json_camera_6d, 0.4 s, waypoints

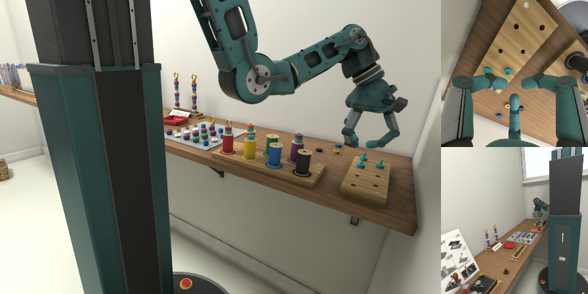R 340 -2 593, -3 94 35, -88 -19 43, 27, tips 0 -22 136, 19 11 136, -19 11 136. Base. Camera 278, 3 -93 -36
{"arm": {"position": [0.340, -0.002, 0.593], "rotation": [-0.474, 0.298, -0.828, -0.880, -0.192, 0.435], "gripper": 0.027, "thumb": [0.000, -0.022, 0.136], "index": [0.019, 0.011, 0.136], "middle": [-0.019, 0.011, 0.136]}, "base": [0.000, 0.000, 0.000]}

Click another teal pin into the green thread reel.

{"arm": {"position": [0.355, 0.051, 0.611], "rotation": [-0.508, 0.294, -0.810, -0.861, -0.197, 0.469], "gripper": 0.026, "thumb": [0.000, -0.022, 0.136], "index": [0.018, 0.010, 0.136], "middle": [-0.019, 0.011, 0.136]}, "base": [0.000, 0.000, 0.000]}
